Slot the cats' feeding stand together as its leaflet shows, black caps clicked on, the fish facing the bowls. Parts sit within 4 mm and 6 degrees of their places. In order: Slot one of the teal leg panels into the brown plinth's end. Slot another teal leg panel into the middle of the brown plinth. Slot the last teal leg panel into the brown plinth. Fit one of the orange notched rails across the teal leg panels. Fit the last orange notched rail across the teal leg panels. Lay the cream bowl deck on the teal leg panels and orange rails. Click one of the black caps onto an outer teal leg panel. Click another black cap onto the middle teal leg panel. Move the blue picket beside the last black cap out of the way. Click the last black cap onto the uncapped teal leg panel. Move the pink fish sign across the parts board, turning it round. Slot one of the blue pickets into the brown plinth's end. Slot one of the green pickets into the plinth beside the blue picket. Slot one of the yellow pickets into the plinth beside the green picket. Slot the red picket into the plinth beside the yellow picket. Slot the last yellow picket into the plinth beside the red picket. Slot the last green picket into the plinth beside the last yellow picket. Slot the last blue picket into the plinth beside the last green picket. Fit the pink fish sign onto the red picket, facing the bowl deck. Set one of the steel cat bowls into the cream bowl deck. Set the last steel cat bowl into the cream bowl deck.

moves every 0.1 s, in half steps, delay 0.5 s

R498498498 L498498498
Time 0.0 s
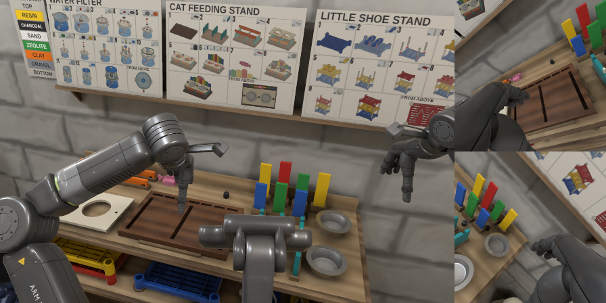C528 R603605412500600500503500600096t515488623i521606624m504606625r487607622l472604602e635612344 L478615411500600500497500400096t515512623i521394624m504394625r487393622l472396602e409602364

hold
Li501500500r500511501l500502501
Li502500500m501500500r500542494l502524507
Lm502500500r502564467l506554496
Li502500500r503553448l507562468
Lr502525453l504539454
Ll501512464
Ll500500483
Lr500499497
Lr500500498
Ri501500500r500489501l500498501 Ll501500498
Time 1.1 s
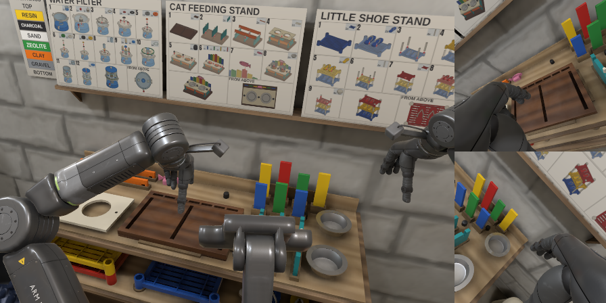C528 R602605412500600500503500600096t515488623i521606624m504606625r487607622l472604602e635612344 L478615411500600500497500400096t515512623i523395624m506394625r490460582l478458588e409602364

Ri502500500m501500500r500458494l502476507
Rm502500500r502436467l506446496
Rm502500500r503448447l507438468
Ri501500500r502476454l504461454
Rr501496475l502487462
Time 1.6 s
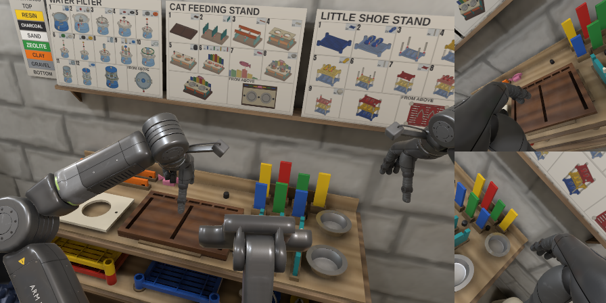C528 R603605412500600500503500600096t515488623i521606624m504606625r487607622l472604602e635612344 L478615411500600500497500400096t515512623i524395624m506394625r490460566l478462561e409602364

Rr500500493l500501484
Rl501500495
R498490496r500500498 L498492496
R498474492502500500500l501500498e496490508 L498476492502500500500e506500514
R498458488e496478508 L500458490e508492520
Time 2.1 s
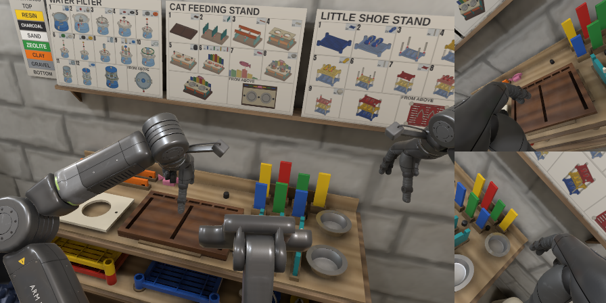C528 R603605412500600500503500600096t515488623i523605624m506606625r490540571l478538570e635612344 L478615411500600500497500400096t515512623i524395624m506394625r490460566l479461560e409602364

R498444490502500500500l500500499e494462506 L500446490e512480516
R498440492e490454506 L498442492502500500500e514472512
R498442498e488452504 L498444498e514470508
R498448500e490452498 L498448502e514466502
R498458500e494458494 L498458502e510470498
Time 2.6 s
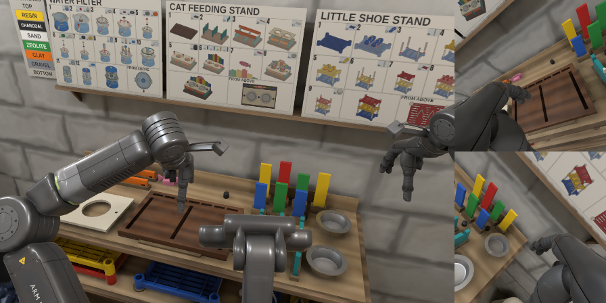C528 R602601411500600500503500600096t515488623i524605624m506606625r490540566l479539560e634609345 L478612410500600501497501400096t515512623i524395624m506394625r490460566l479461560e411601366

R498462500e496462494 L498464500e508474498
R498458500e494460496 L498460498e508472500
R498456500e494456494 L498456498e510468498
R498458500e494458494 L498458500e510470498
R498460502e494460496 L498462502498500500500e512474502
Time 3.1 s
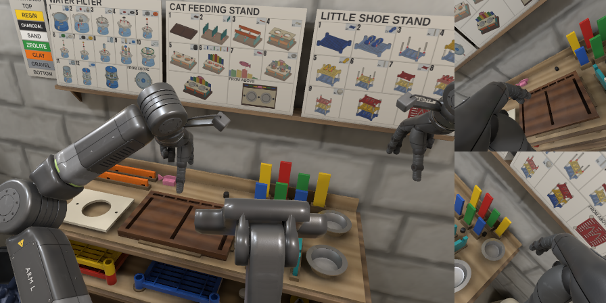C528 R603587410500600501503499600096t515488623i524605624m506606625r490540566l479539560e632597344 L478598409500600502497502400096t515512623i524395624m506394625r490460566l479461560e414593367

R498464504e494460498 L498464504e514478504
R498470504e498464494 L500470504e510482504
R500484502498500500500 L498486502e510498508
R498496502 L498498500498500500500e508512510
hold
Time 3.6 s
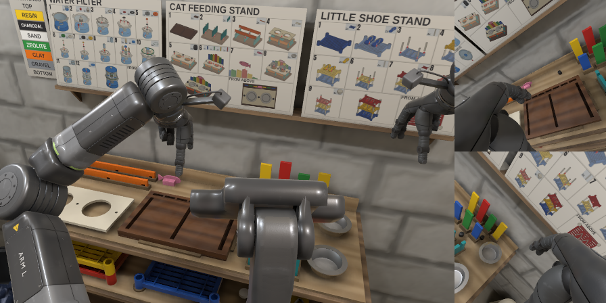C528 R603577411500600501503499600096t515488623i524605624m506606625r490540566l479539560e630586343 L478587409500600502497502400096t515512623i524395624m506394625r490460566l479461560e416585367

hold
hold
hold
L480514498502502500500t500498501i500505501m500502500e474500485
L460534503502506500500t500493501i500511501m500508500e443506467
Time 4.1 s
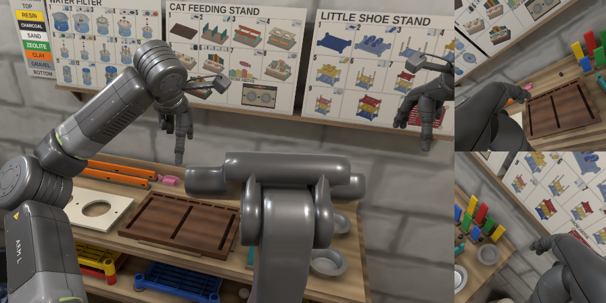C528 R603573412500600499503501600096t515488623i524605624m506606625r490540566l479539560e630581343 L478584410500600500497500400096t515512623i524395624m506394625r490460566l479461560e418585368

L438554505500508500500t500489501i500514501m500512500e419516450
L424566503500510500500t500488501i500512500m500512500e415524442
L420574504500512498500t500487500i500511500m500512500
L420574506500512498500t500488500i500511500m500512500
L422574506500512500500t500488500i500511500m500512500
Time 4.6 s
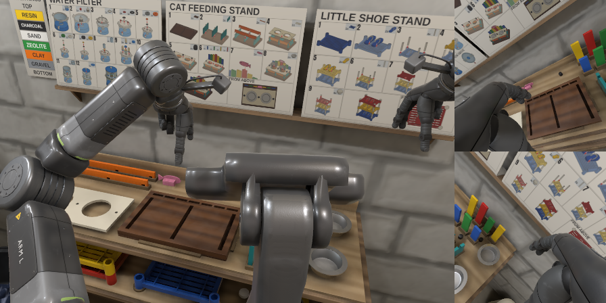C528 R603573412500600500503500600096t515488623i524605624m506606625r490540566l479539560e630581342 L476586411500600500496500400096t515511623i524398625m506395625r490460566l479461560e413585365

L420572506500512500500t500488500i500510500m500512500
L420572506502512500500t500490500i500505500m500505500
L422574506502512500500t500497500i500503500m500505500
L422574506500512500500t500497500m500504500
L422574506500512500500i500503500m500502500
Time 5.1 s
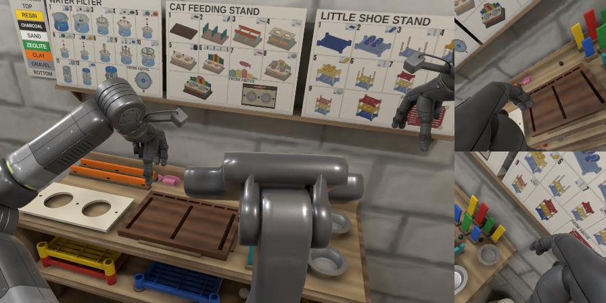C528 R602573412500600500503500600096t515488623i524605624m506606625r490540566l479539560e630581342 L457604413500600500486500401062t515492624i524417626m506414625r490460566l479461560e394596351

L422572506500510500500t500490499i499506499m500505499r500499498l500499498
L426570505500510500500t500498500i500501500m500501500r500499500l500499500
L438558505500508500500t500501500i500498500
L454542503502506500500r500500501l500500501
L476520500502504500500
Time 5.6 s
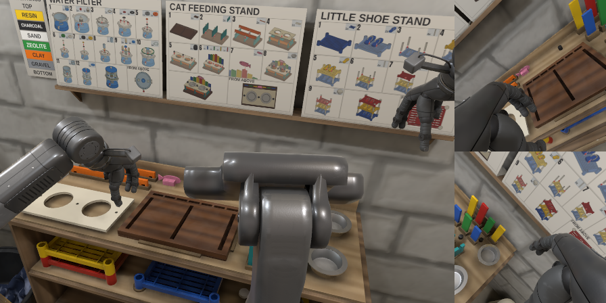C528 R602573412500600500503500600096t515488623i524605624m506606625r490540566l479539560e630581342 L437623415500600500475500403043t515483625i524425626m506425625r490460566l479461560e382607335

hold
hold
hold
hold
hold
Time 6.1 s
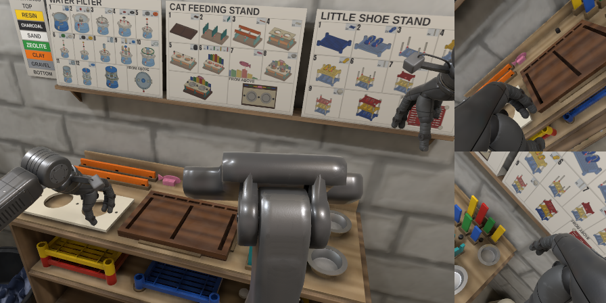C528 R602573412500600500503500600096t515488623i524605624m506606625r490540566l479539560e630581342 L421639416500600501468501405040t515481624i524426625m506426625r490459566l478460559e378611326

L502494496
hold
hold
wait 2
R500498498
R496500498502498504500
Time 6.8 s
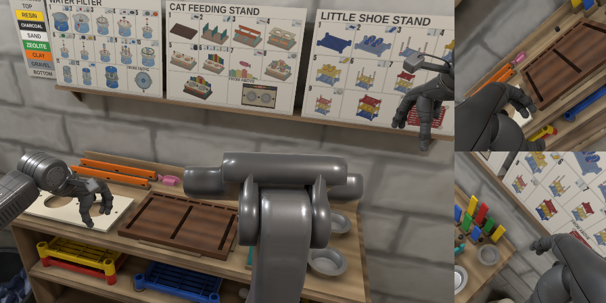C528 R602573412500600500503500600096t515488623i524605624m506606625r490540566l479539560e630581342 L421639416500600501468501405040t515481624i524425625m506426625r490459566l478461559e378611326

R490504500502496508500
R484508502502494512500
R476508504502490518500
R470508505504488524500
R464508505505488528500e512518492
R458508501505488534500
R452504497505486540500
R448500493503484546500e516530492
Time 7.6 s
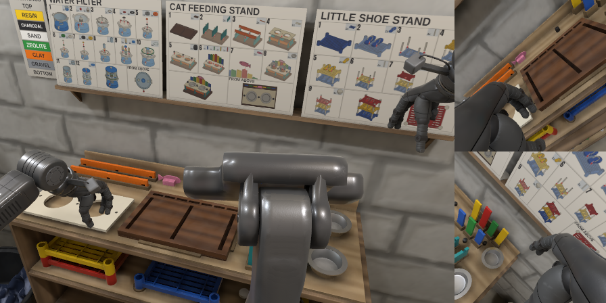C528 R599574413493600501499499600096t515488623i524605624m506606625r490540566l479539560e631583343 L421639416500600501468501405040t515481624i524425625m506426625r490459566l478461559e378611326

R446492489501484552500e518528486
R446484485499486558500e520532482
R448476479497488564500e520534482
R454464475493490568500e520534480
R463452473489490574500e520534476
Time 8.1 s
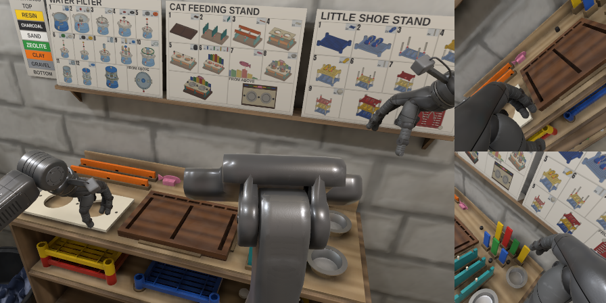C528 R587576414465594502488493599096t515488623i524605624m506606625r490540566l479539560e634590341 L421639416500600501468501405040t515481624i524425625m506426625r490459566l478461559e378611326

R475442470486492580500e521534470
R491434470480494582500e519534472
R508430476474496587500e519534468
R522424486466496591500e517532468
R536424493458496595500e515528468
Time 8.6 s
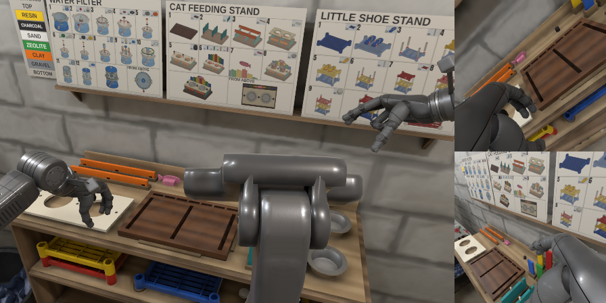C528 R572569409422562494482488598096t515488623i524605624m506606625r490540566l479539560e639598336 L421639416500600501468501405040t515481624i524425625m506426625r490459566l478461559e378611326

R548432503450494597500e511530474
R556442519440490601500e508528482
R561460537428482605500e504524490
R557484555416474610500
R547516573406466612500
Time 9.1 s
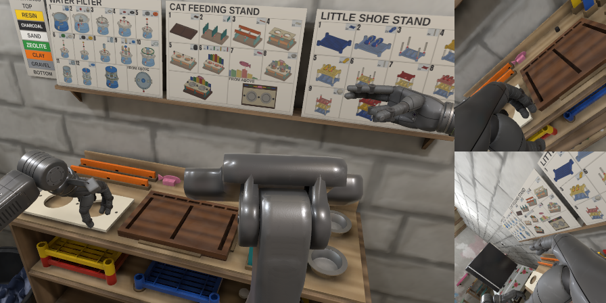C528 R572549404402488484485498599096t515488623i524605624m506606625r490540566l479539560e644606328 L421639416500600501468501405040t515481624i524425625m506426625r490459566l478461559e378611326

R530550583400458616500
R508580586398454616500
R484606580396454612500
R463628571394454608500
R445644555394458604500
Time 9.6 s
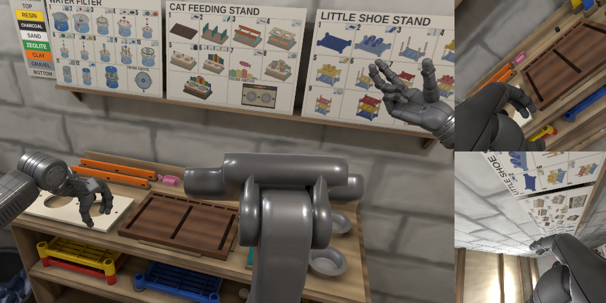C528 R588536414454412510455533583096t515488623i524605624m506606625r490540566l479539560e644612326 L421639416500600501468501405040t515481624i524425625m506426625r490459566l478461559e378611326

R431656535390464598500e481528530
R422662514388470588500e483520526
R422658490389478574500
R431648471395486556500
R449630457403490536500
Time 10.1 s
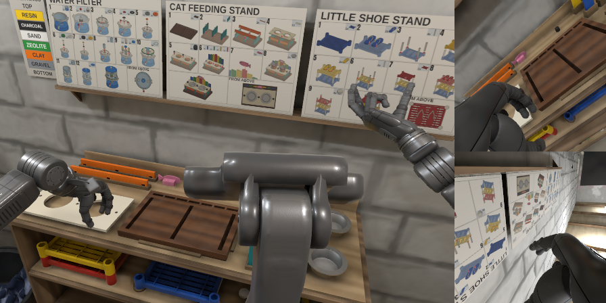C528 R588563437517447583404510526096t515488623i524605624m506606625r490540566l479539560e640620334 L421639416500600501468501405040t515481624i524425625m506426625r490459566l478461559e378611326

R467614447410492520500
R483596438420492508500e500482506
R499578436430490499500e504474502
R513562436440490493500e506472498
R521546438448488491500e506474496
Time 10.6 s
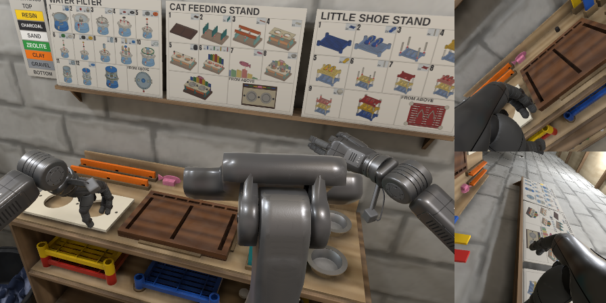C528 R569607438503547588409464522096t515488623i524605624m506606625r490540566l479539560e637624339 L421639416500600501468501405040t515481624i524425625m506426625r490459566l478461559e378611326

R527532439454486491500e506472496
R531522443460486491500e508474492
R531514447466486493500e506478494
R527506451470486495500e504480496
R525502458476488496500e506482492
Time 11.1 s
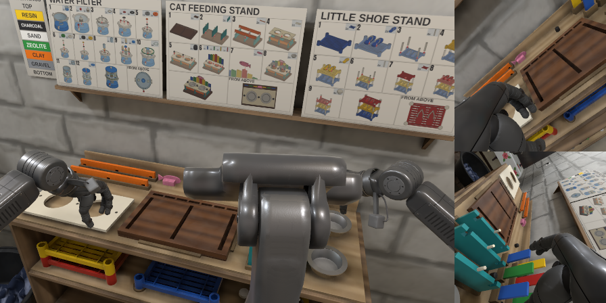C528 R567631420497591542408481534096t515488623i524605624m506606625r490540566l479539560e638619339 L421639416500600501468501405040t515481624i524425625m506426625r490459566l478461559e378611326

R521498464480490498500e504484494
R517496470484490498500e504488494
R514496478488492500500e500492500
R510496486492496500500e500494500
R506498492
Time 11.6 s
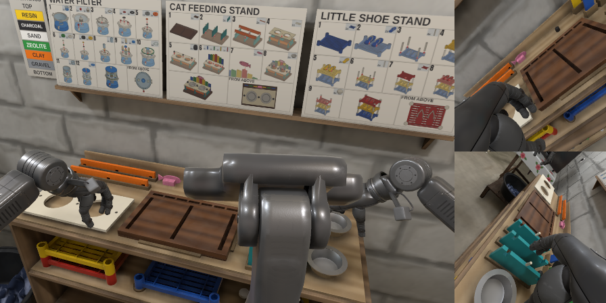C528 R574636406500599511404497526096t515488623i524605624m506606625r490540566l479539560e640613336 L421639416500600501468501405040t515481624i524425625m506426625r490459566l478461559e378611326

hold
hold
hold
hold
hold
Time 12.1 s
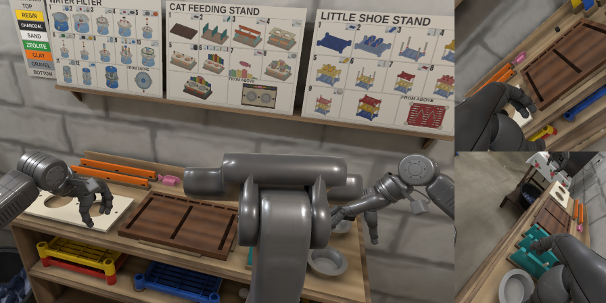C528 R578636400500600500402500520096t515488623i524605624m506606625r490540566l479539560e640611335 L421639416500600501468501405040t515481624i524425625m506426625r490459566l478461559e378611326

R500496496
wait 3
B501501499
B503507497
B508516494
B513525490
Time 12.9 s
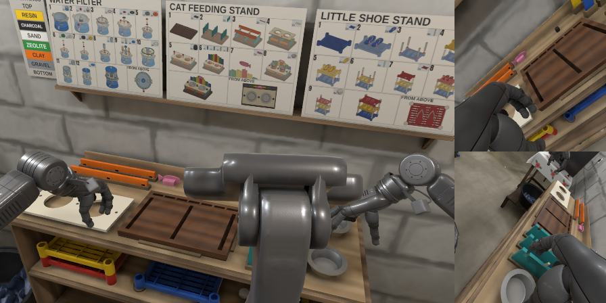C528 R578636399500600500402500520096t515488623i524605624m506606625r490540566l479539560e640611335 L421639416500600501468501405040t515481624i524425625m506426625r490459566l478461559e378611326

B518533486
B522541483
B526548480
B528552478
R500498500 B530555476
B532559475
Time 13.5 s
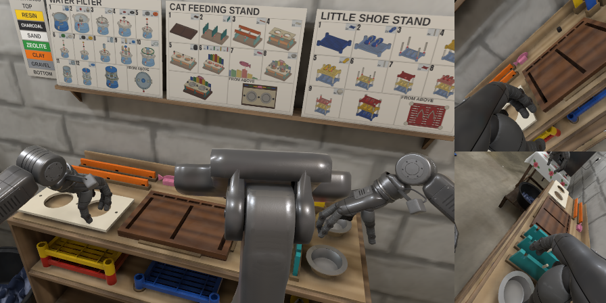C528 R573636401500600500403500523096t515488623i524605624m506606625r490540566l479539560e632611337 L416638422500600501466501406040t515481624i524425625m506426625r490459566l478461559e370611335

B532559475
B532559475
B531557476
B530554478
B527549480
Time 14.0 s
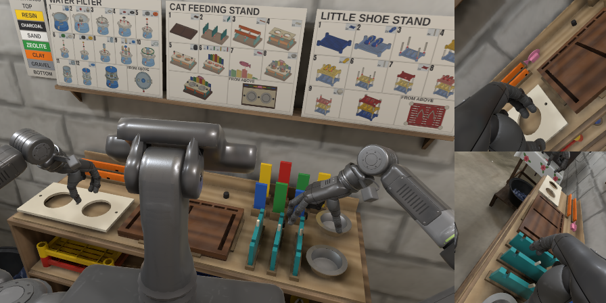C528 R555636413500600500405500530096t515488623i524605624m506606625r490540566l479539560e608611343 L401639446500600501458501409040t515481624i524425625m506426625r490459566l478461559e347611364

B523543482
B519536484
B515528488
B510520492
L503496497 B505511496
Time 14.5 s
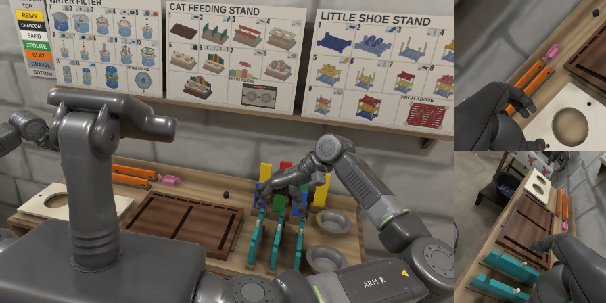C528 R536636427500600500408500539096t515488623i524605624m506606625r490540566l479539560e583611353 L385639474500600500450501413040t515481624i524425625m506426625r490459566l478461559e325611396

hold
hold
hold
hold
hold
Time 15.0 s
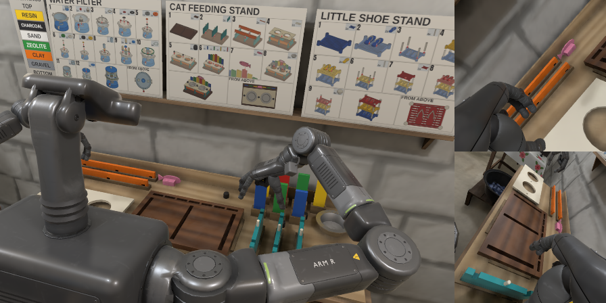C528 R527636435500600500410500543096t515488623i524605624m506606625r490540566l479539560e573611357 L378639489500600500446501416040t515481624i524425625m506426625r490459566l478461559e316611411

hold
hold
hold
hold
hold
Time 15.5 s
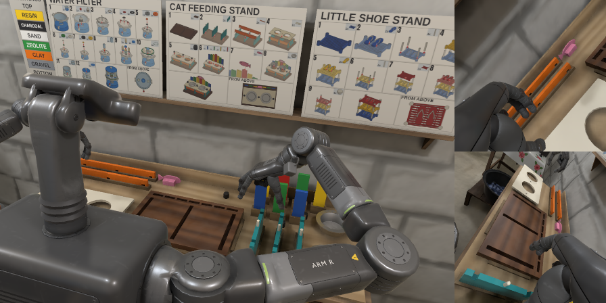C528 R527636435500600500410500543096t515488623i524605624m506606625r490540566l479539560e572611357 L379639489500600501446501416040t515481624i524425625m506426625r490459566l478461559e316611411

E500498
E501481
E502452
E503421
E504402
E504402
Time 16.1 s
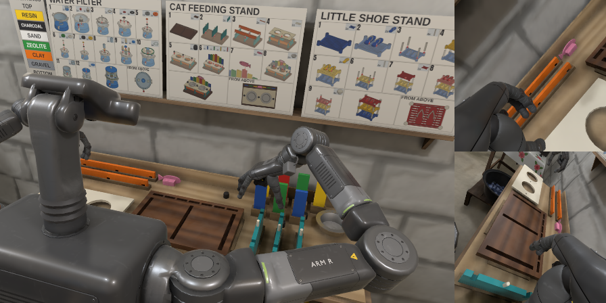C528 R527636435500600500410500543096t515488623i524605624m506606625r490540566l479539560e572611357 L379639489500600501446501416040t515481624i524425625m506426625r490459566l478461559e316611411

E503424
hold
hold
hold
hold
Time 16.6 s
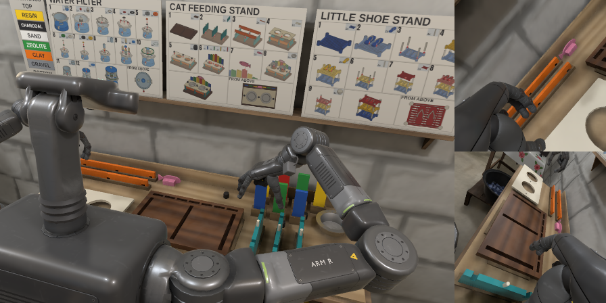C528 R527636435500600500410500543096t515488623i524605624m506606625r490540566l479539560e572611357 L379639489500600501446501416040t515481624i524425625m506426625r490459566l478461559e316611411

hold
hold
hold
E500506
E500527
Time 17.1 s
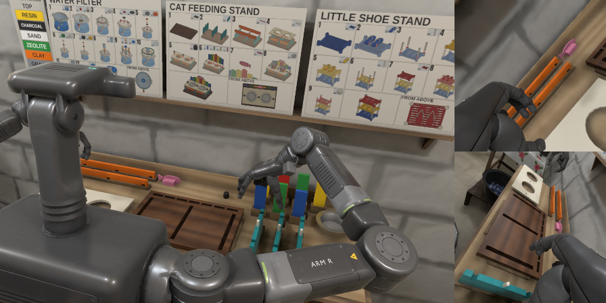C528 R527636435500600500410500543096t515488623i524605624m506606625r490540566l479539560e572611357 L379639489500600501446501416040t515481624i524425625m506426625r490459566l478461559e316611411

E498559
E497594
E496619
E496633
E496630
E496613
E497582
